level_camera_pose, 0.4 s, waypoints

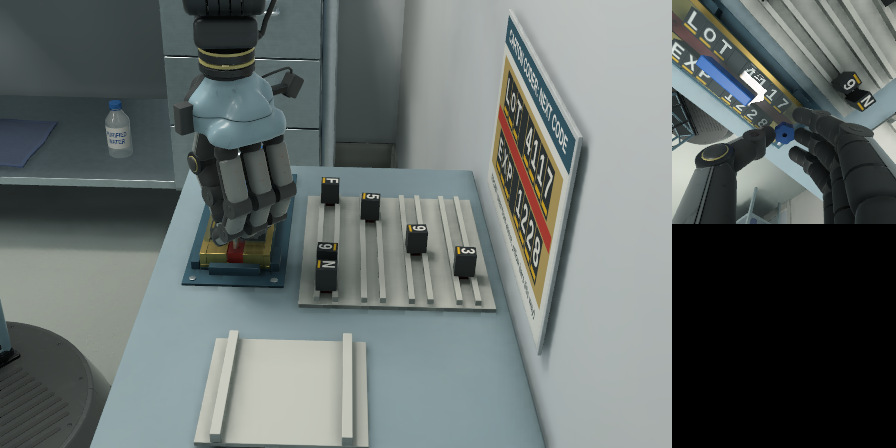R -109 497 838, -1 100 0, 65 0 -76, 23, tips 0 -23 176, 30 19 177, 0 23 179, -30 18 177. Base. Camera 572, 1 52 85, 100 -2 0
R473624460499600500565500424023t500500500i500500500m500500500r500500500 B500500500

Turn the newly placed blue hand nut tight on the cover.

R473624460499600500574500432026t500499500m500501500r500501500
